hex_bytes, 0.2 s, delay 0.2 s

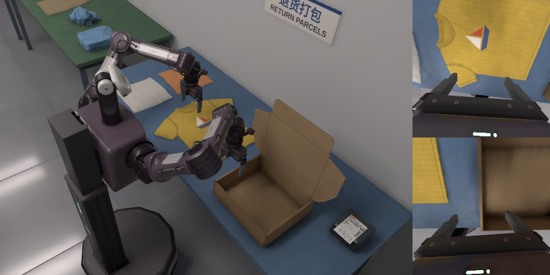R 143 1090 959, 0 100 0, 65 0 -76, 110. L -37 1052 1302, 0 100 0, 65 0 -76, 110. Base. Camera 2042, 2 70 71, 100 -4 0

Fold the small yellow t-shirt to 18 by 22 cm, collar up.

7F87FA7FB8008008000007F87F97FC7F98018000008509D07C0
